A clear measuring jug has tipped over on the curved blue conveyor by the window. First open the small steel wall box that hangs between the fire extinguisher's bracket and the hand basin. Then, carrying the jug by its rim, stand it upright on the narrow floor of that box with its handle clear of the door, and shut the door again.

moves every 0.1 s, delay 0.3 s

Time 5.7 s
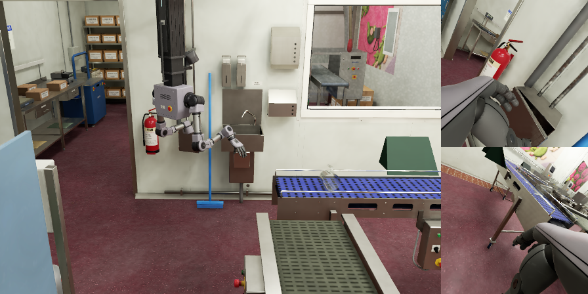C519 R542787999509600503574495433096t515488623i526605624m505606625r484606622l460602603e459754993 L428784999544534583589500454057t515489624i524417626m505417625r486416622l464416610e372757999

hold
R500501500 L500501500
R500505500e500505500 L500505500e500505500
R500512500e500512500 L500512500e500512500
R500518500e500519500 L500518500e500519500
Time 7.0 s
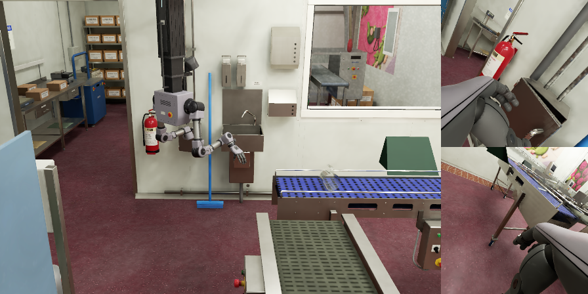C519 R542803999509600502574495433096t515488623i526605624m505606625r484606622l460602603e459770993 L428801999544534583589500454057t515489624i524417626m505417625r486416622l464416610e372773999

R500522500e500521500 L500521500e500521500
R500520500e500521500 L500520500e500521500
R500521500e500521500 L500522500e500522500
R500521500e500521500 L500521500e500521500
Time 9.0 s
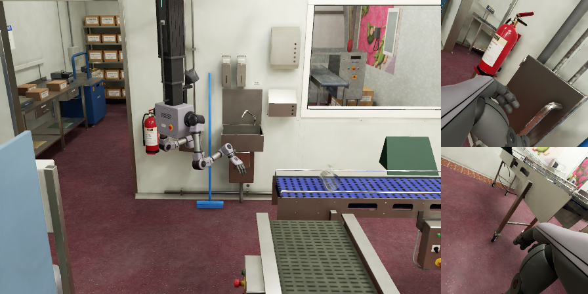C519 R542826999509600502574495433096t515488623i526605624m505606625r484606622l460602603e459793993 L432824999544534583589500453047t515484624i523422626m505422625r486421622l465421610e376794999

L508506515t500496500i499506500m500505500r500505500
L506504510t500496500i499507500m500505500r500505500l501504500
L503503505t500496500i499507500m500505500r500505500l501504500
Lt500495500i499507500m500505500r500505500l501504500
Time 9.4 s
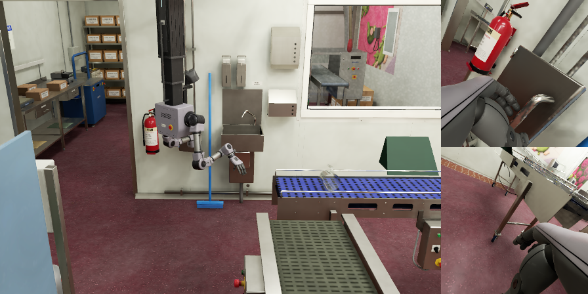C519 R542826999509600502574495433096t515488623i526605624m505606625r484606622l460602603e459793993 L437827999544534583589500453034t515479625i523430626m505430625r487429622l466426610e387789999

Lt500495500i499507500m500505500r500505500l501504500
Lt500495500i499507500m500505500r500505500l501505500
Lt500495500i499507500m500505500r500505500l501505500
Lt500495500i499507499m500505500r500505500l501506500
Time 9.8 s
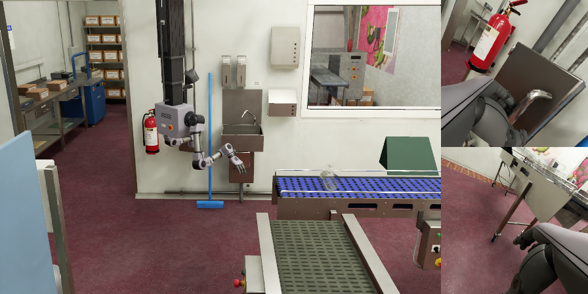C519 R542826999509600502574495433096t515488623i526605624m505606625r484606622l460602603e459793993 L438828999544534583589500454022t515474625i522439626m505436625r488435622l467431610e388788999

Lt500495500i499507499m500505500r500505500l501506500
Lt499495500m500506500r500501500l501506500
Lt499495500i500501500m500506500l501506500
Lt500494500m500506500l501506500
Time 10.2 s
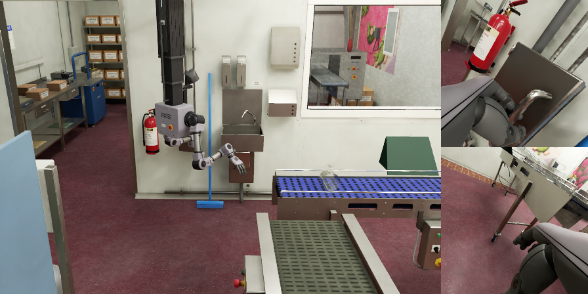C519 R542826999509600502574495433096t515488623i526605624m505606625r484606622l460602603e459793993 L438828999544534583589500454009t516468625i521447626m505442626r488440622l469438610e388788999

Lt500494500l501506500
L499500496500501500500t500494499m500501499
L496500492501502500500t501493498i500506498m500503498r500502499l501504499
L488500484501505500500t503481492i499514495m500508496r500504499l501505499
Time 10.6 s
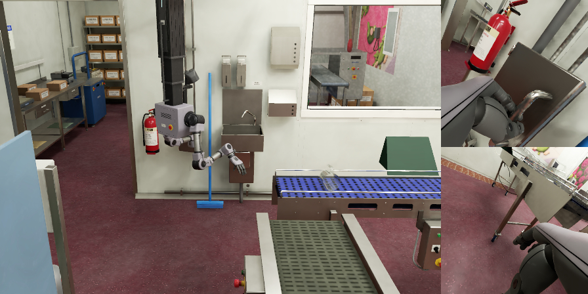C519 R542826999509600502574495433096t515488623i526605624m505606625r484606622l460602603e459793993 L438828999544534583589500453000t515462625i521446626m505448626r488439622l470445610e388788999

L481500476500508500500t504469484i498521490m500512494r500506498
L473500471500511500500t505467481i498522489m500512494
L469500471500512500500r500506498
L465500473500513500500l500502499
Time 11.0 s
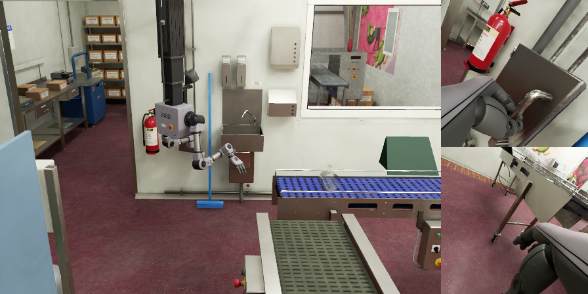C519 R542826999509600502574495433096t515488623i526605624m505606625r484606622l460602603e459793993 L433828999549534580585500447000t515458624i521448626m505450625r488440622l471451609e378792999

L463500477501513500500
L461500480501513499500t506468483m500509495l500503499
L459500484500513499500
L457500487500512499500
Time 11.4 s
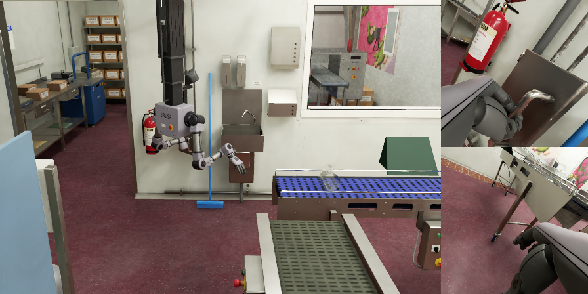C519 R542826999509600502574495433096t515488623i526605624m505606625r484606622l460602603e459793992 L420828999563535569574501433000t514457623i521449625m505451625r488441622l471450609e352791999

L457500491500512499500
L456500495500512500500
L455500499500512500500m500509495r500506498l500505498
L456500503500512499500t507469484l500505498
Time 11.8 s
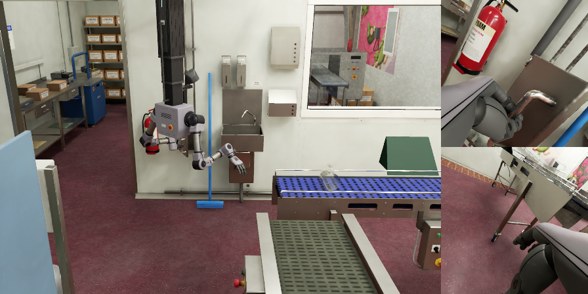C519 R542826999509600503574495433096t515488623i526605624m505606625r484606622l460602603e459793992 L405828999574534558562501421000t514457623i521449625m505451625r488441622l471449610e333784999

L457500506500512499500l500505498
L463500508500510499500r500506498l500505498
L470500508499507499500l500505498
L481500505499504499500l500504498
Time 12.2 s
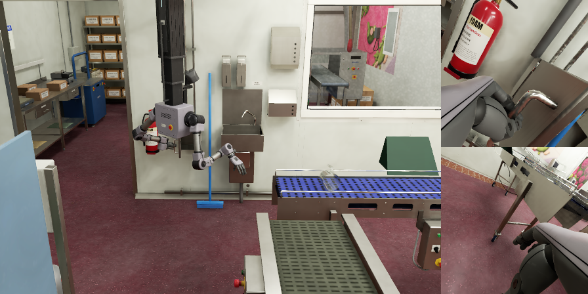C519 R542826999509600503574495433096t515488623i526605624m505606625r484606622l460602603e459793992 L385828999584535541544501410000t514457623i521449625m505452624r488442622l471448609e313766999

L489500503499502499500
Lt506470484r500506497
L497500499
L498500499500499499500l500504499
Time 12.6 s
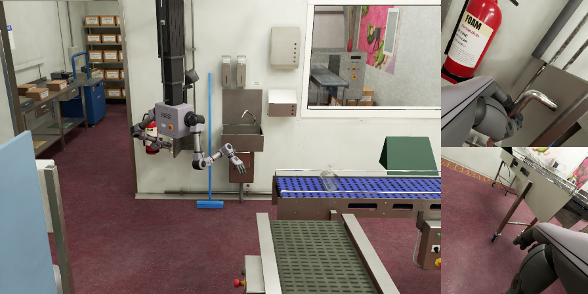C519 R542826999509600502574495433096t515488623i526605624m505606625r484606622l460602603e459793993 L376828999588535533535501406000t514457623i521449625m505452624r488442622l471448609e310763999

Lt507471484
hold
Ll501505498
Rr500499500
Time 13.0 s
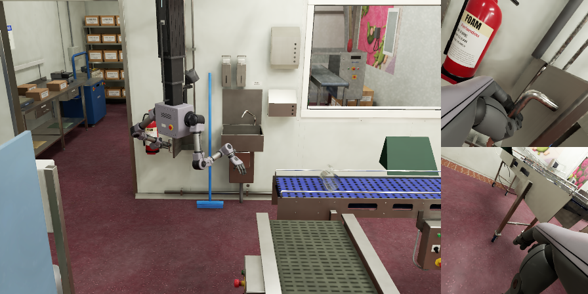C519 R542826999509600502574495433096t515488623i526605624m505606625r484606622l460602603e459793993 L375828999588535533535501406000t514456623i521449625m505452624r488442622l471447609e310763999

Rr502480500l502492504
Rr504448487l508464505 Ll501504499
Rr505438457l512440485 Lt507471485i498519491
Rr503458448l510447458
Rr501485462l505473455 Lt505469483r500505498
Rr500499483 Lt505470482
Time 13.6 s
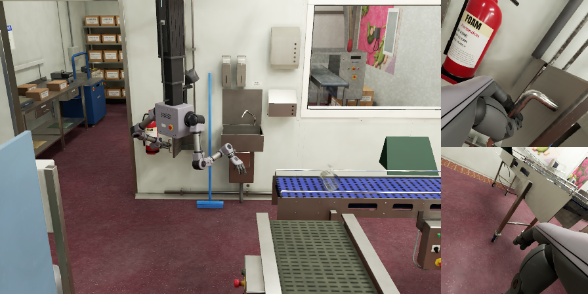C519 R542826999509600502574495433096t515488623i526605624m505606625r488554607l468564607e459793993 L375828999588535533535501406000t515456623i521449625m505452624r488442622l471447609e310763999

Rl500501490 Li499519491l501505498
R500500500t500501501i500499501m500498500l500501495 Lt504477488i499514494m500506497r500504498l501504499
R504496501500499499500t500505501i500495501m500495500r500500499 Lt501493497i500504499m500501500r500501499l500501500
R510490503500497499500t500508501i499492501m500492500l500500499 Lt499502500i500498501m500498501r500499500l500499500
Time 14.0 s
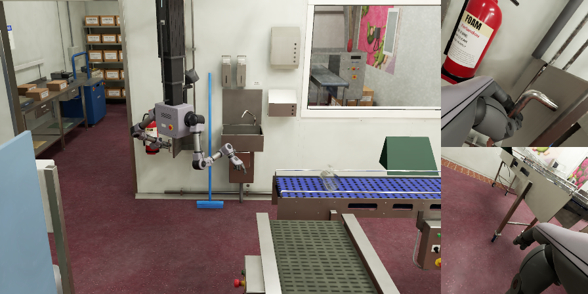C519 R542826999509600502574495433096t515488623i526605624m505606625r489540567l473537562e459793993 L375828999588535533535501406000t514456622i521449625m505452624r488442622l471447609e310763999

R519480506501494498500t500510501i499491500m500490500 Lt499503499i500498500m500498500
R528471509501492497500t500510501i500495499m500489500 Li500499500m500498500r500499500l500499500
R533466511501490496500t500511500i500497498m500489500 L499500498500499498500t499502500m500498500l500498500
R536463513501489496500t500511500i500496499m500489500 Lt499504500i500498499m500497500r500498500l499498500
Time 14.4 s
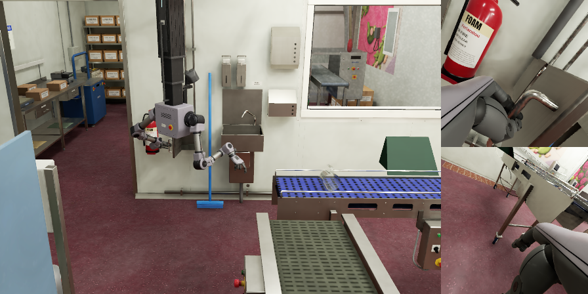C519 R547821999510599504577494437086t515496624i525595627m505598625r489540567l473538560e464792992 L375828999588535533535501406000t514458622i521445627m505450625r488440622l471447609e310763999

R537463513501489495500t500511500i499493500m500489500 Lt500508501i501490500m500491501r500495499l499495500
R536463513502490495500t500504500i499490500m500495500 Lt501511501i501486499m500488500r499494499l498493500
R536463513502490496500t500503500i499490500m500495500 L498500500t501513502i501489499m500487500r499488499l498489500
R537462513502489496500t500503500i500497500m500497500 L497499499t501513502i501492500m500488500r499488500
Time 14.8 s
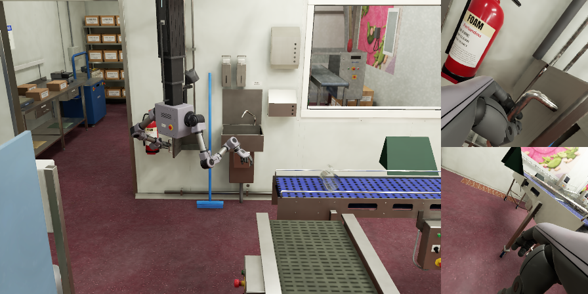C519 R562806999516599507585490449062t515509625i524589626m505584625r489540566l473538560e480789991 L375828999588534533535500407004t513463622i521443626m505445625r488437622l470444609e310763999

R537463513501489495500i500497500m500497500 L492497497t500513501i501492500m500488500r499488500l498488500
R535464512501489495500t500499500i500500499m500499500 L487495495499500500500t501511501i501491500m500490500r499491500l498489500
R535464513502489495500t500508499i500494499m500495499r500500499l500500499 L482494493t500506500m500493500r500495500l498490500
R536462513502490495500t500501500i500499500m500499500l500500499 L482495491500499501500i500497500r500499500
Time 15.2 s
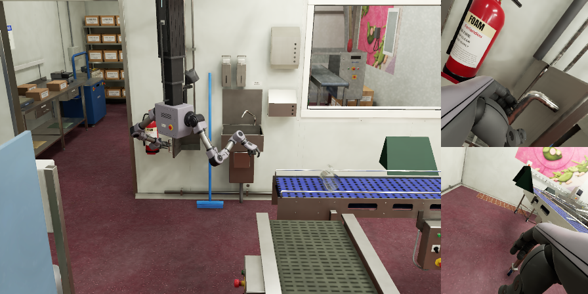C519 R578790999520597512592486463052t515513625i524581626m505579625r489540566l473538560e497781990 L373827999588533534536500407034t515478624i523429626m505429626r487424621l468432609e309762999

R537463513501490496500t500505499i500498500m500498499 L488503486500498505500r500501500
R536464513501490496500t500498500i500501500m500502500l500500501 L494513481499497510500r500502500
R536464512502490495500l500500501 L500522476499497514500r500503500
R536463512502489495500 L504528472499496517500
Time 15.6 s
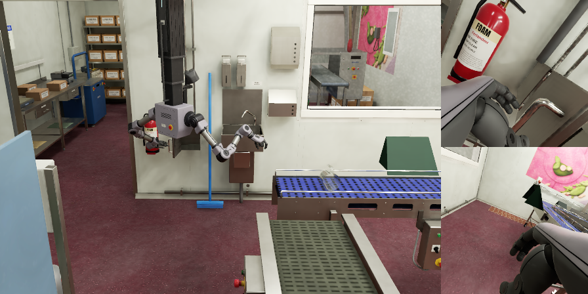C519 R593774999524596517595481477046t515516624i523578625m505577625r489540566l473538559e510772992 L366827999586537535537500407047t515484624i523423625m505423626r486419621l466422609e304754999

R537463512502489495500 L508531471499495518500
R537464513502490495500 L508531472498496518500
R536464513501490495500 L508531472498496519500
R536464513501489495500 L507531472499496519500
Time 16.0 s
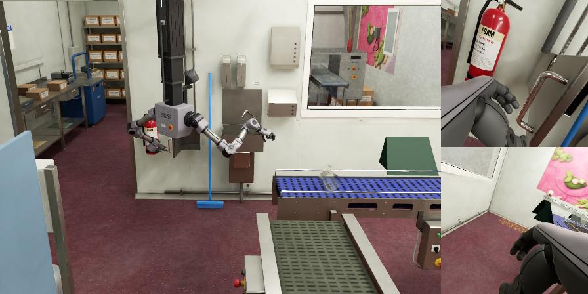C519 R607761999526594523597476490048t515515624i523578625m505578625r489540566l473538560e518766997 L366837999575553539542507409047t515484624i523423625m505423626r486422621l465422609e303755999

R535466512501490495500 L508532471499496519500
R531470511501492496500 L508531472498496519500
R521479509501494497500 L507530474498496518500
R513487507501496498500 L506528476499496516500
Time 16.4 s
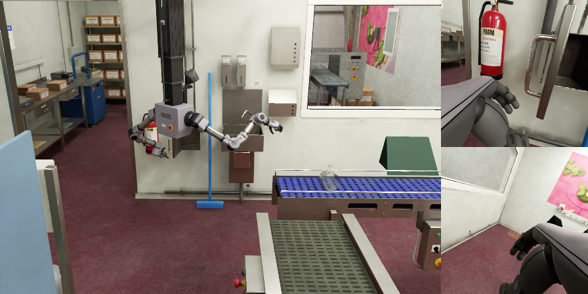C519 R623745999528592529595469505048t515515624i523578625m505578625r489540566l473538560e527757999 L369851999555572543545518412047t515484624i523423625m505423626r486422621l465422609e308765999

L504520481499497512500
R502499501 L502513488499498508500
R500500501500500499500 L501506496
hold
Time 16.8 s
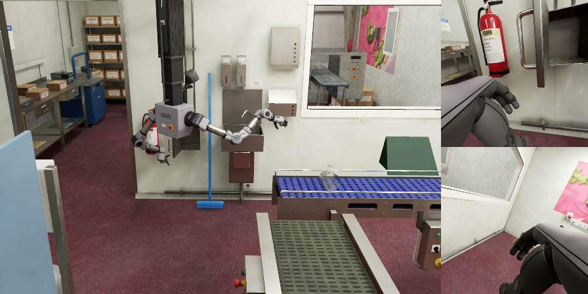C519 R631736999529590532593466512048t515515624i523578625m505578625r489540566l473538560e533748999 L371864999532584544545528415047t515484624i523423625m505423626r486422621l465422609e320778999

hold
hold
hold
hold
L499499501
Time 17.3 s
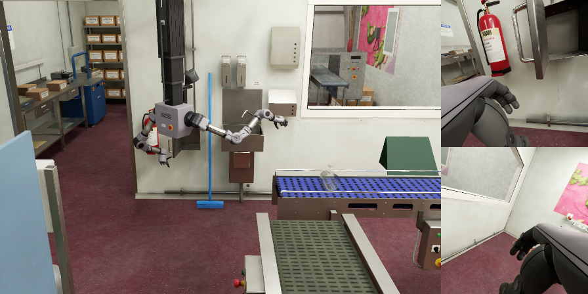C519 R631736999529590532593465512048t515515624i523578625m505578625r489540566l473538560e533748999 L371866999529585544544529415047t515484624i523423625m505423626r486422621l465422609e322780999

hold
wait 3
B500496497
B499488492
B498478486
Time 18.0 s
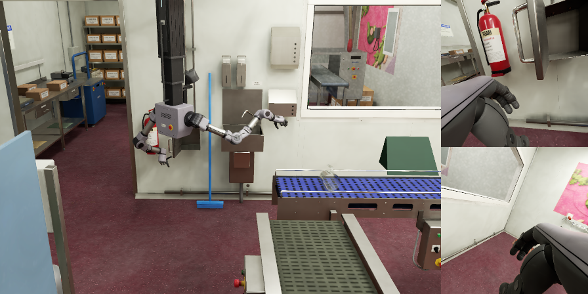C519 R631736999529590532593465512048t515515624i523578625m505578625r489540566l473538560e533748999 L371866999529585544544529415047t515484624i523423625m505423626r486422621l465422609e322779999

B497468480
R501499498 B497460475
L501501498 B496453470
B495446466
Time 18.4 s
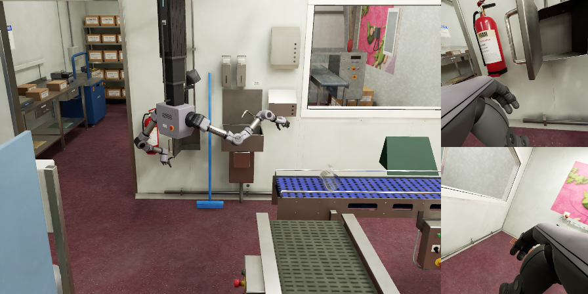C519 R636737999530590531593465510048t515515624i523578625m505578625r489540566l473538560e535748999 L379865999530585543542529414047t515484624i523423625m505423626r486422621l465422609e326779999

B494441463
B494435459
B493434458
Lt500499500 B493430455
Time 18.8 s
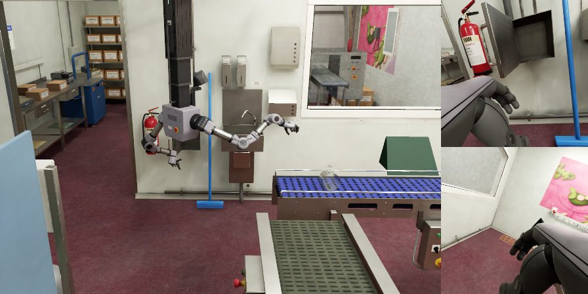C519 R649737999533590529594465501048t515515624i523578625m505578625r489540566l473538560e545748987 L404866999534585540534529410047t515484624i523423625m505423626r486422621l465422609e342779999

B493429455
B493430455
B492431456
B493435458
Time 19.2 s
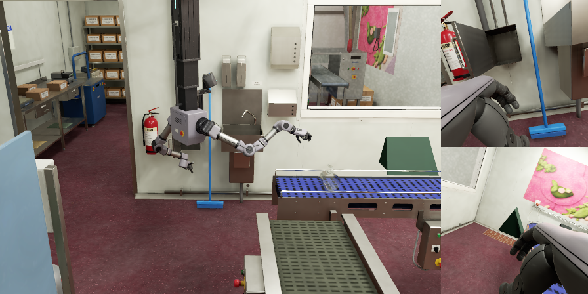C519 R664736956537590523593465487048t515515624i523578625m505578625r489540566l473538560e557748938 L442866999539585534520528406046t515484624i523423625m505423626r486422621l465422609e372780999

B494437460
B494442463
B495448467
B496456472
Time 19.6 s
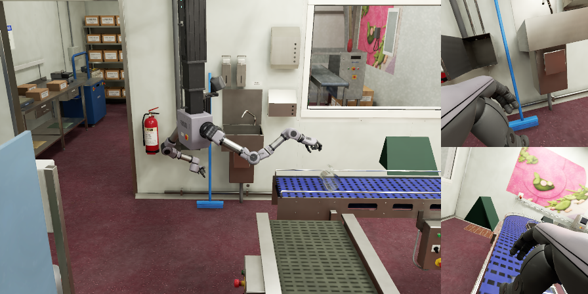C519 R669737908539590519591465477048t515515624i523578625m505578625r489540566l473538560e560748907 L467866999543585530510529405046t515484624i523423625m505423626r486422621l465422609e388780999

B497464477
B498471481
B499480487
B499489493
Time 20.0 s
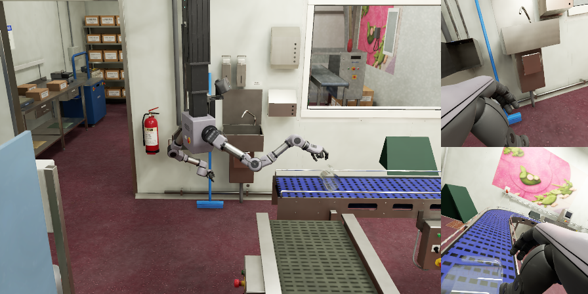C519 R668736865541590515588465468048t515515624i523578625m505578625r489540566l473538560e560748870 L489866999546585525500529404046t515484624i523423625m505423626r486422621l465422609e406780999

hold
hold
hold
hold
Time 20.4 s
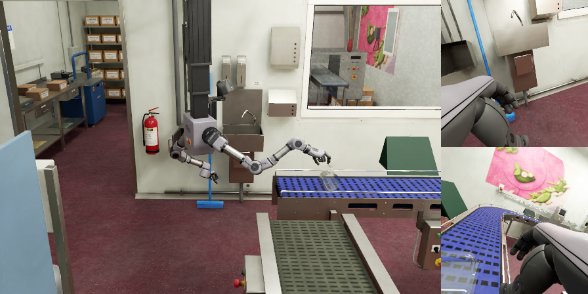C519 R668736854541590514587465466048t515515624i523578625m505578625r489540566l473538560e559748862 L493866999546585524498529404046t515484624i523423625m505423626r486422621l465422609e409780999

hold
hold
hold
R501501500502500500500
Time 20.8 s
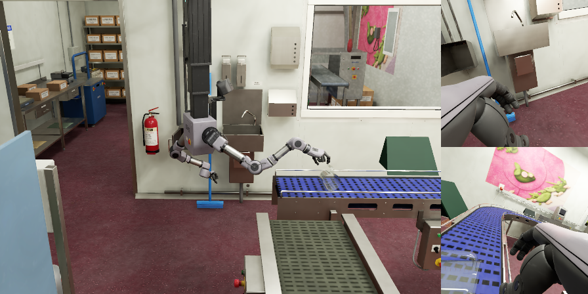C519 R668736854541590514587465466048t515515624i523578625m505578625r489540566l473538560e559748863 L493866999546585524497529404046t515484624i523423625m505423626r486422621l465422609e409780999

R502504500505501500500
R503507500510502501500
R503510501514503501500
R504512501516503501500
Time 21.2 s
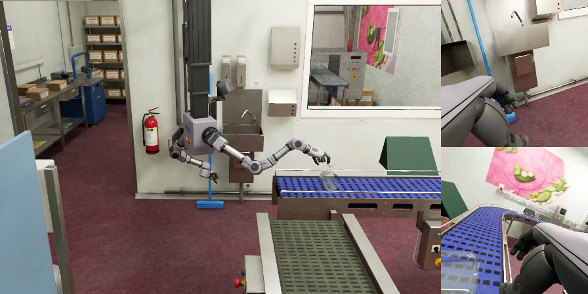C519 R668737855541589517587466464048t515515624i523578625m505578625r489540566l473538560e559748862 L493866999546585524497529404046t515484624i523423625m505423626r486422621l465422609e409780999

R505514501518503501500
R506514501518503501500
R505513501518503500500
R505513501518503500500
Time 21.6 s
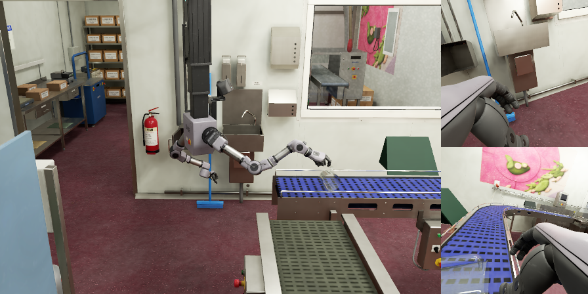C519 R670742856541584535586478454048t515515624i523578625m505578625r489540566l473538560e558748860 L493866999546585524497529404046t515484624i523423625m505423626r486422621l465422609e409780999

R505514501518503501500
R505514501518504501500
R505514502518504501500
R504517502518503501500
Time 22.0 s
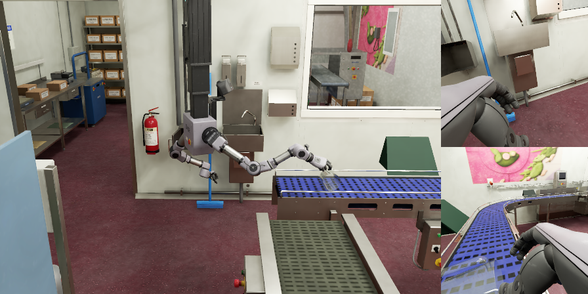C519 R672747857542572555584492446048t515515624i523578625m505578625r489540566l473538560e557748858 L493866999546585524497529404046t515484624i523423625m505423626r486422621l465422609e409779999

R503520502518503501500
R502524502518503501500
R501526503518503501500
R500526503517503500500
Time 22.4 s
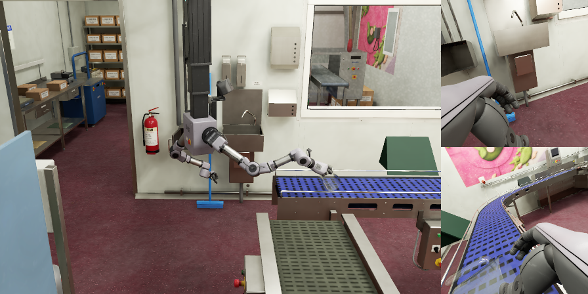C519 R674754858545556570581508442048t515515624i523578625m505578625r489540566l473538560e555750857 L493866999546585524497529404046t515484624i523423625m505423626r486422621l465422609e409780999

R499524503515503501500
R499517502511503501500
R500511501506502500500
R501505501503500500500
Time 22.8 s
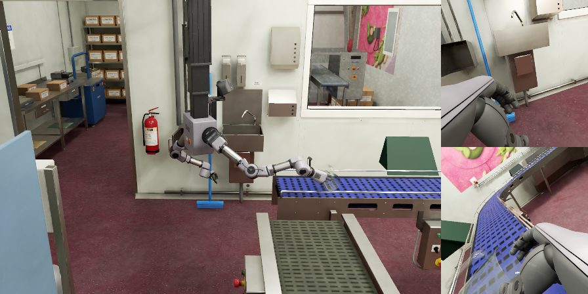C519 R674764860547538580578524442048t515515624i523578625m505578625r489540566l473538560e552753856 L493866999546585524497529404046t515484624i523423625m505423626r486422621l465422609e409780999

hold
R500500500500500500500
hold
hold
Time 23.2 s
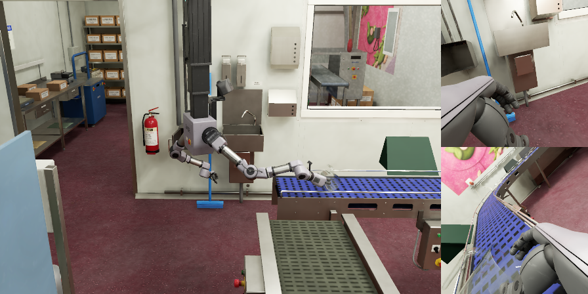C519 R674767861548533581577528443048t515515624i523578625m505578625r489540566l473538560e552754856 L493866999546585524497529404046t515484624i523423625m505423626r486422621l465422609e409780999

R500500502t500502500i500499500m500499500
R501501505t500505500i500495500m500496500
R501504511
R500505515t500504500i500496500m500496500
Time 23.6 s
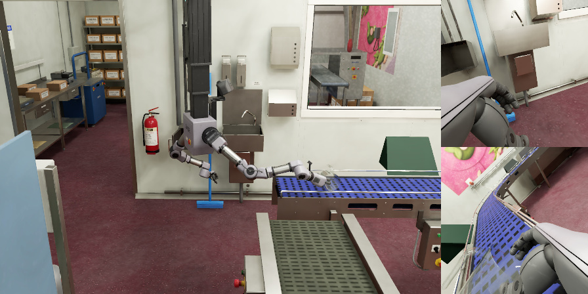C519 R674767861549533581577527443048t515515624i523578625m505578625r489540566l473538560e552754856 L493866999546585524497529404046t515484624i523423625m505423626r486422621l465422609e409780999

R500506517t500504500i500496500m500496500
R501506516i500496500m500496500
R501506515t500504500i500496500m500496500
R500505513t500504500i500496500m500496500
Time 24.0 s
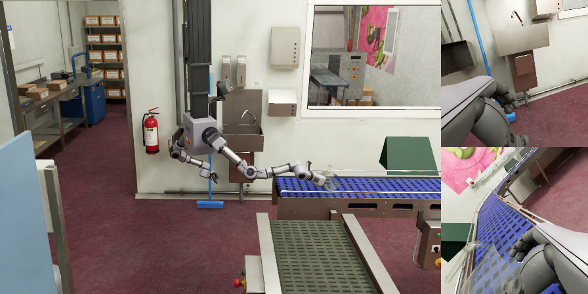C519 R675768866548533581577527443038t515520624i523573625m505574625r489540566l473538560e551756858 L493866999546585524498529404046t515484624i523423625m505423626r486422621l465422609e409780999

R500503508t500504500i500496500m500496500
R500502504t500504500i500496500m500496500
Rt500504500i500496500m500496500
Rt500504500i500496500m500496500
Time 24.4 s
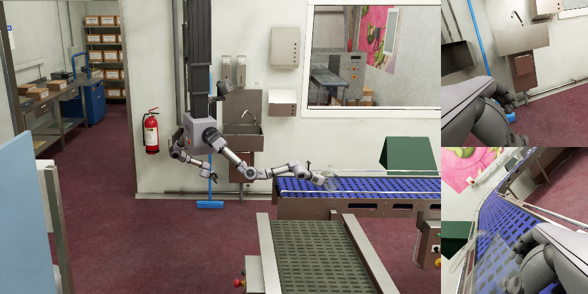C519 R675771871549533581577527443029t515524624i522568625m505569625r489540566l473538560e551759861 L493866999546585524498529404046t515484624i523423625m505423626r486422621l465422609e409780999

Rt500504500i500496500m500496500
Rt500504500i500496500m500496500
Rt500504500i500496500m500496500
Rt500504500i500496500m500496500
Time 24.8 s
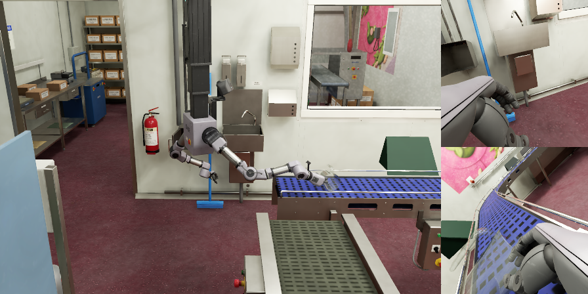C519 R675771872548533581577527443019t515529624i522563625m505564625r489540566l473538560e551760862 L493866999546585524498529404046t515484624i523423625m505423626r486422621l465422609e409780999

Rt499504500i500496500m500496500
Rt499504500i500496500m500496500
Rt500504500i500496500m500496500
Rt501500500i500495500m500496500
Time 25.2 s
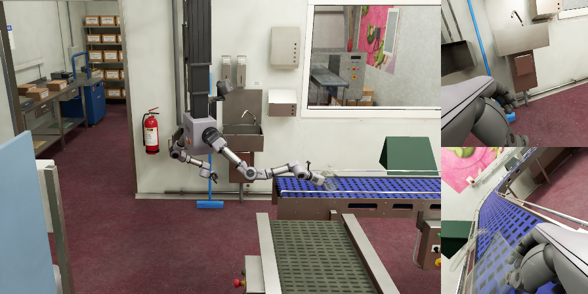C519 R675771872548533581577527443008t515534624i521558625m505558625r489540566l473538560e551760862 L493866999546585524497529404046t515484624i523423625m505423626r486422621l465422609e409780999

Rt500499500i500495500m500496500
Rt500502500i500499500m500500499
R500499501t501518494i500495497m500495497r500500499l500500498
R500497501499500500500t504532486i499489494m500489493r500500497
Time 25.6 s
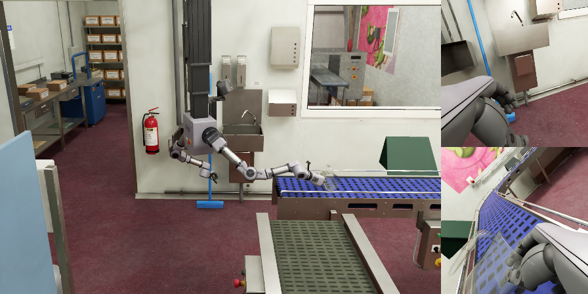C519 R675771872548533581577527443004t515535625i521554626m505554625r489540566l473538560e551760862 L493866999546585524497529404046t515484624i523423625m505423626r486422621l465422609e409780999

R500494500498500500500t505537480i499483491m500484491l500500497
R500488500496500500500t505534482r500500497
R499482500494499500500i498481491r500500497l500500498
R497476502492498499500l500500498
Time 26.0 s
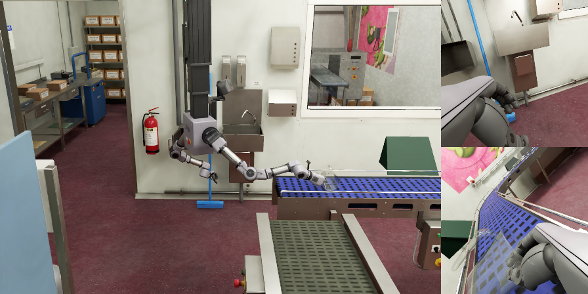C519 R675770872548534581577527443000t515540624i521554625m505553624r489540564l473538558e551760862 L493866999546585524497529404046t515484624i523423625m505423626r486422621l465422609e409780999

R494471505490498499500r500500497l500500498
R490469508487498499500
R487468510485497499500m500489494r500501497l500501498
R483469513484496499500
